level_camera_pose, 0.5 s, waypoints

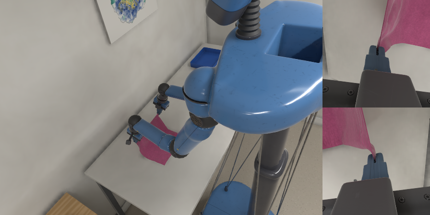R -199 1139 1183, -29 95 12, -79 -31 53, 2. L -344 1142 962, -22 95 22, 79 31 -53, 2. Base. Camera 2086, -11 68 73, 99 16 0
R450785546471595512421469553002 L414786490478595522579531447002 B500500500

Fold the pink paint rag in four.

R464788537473595514421469553000 L428788481477595520579530447000
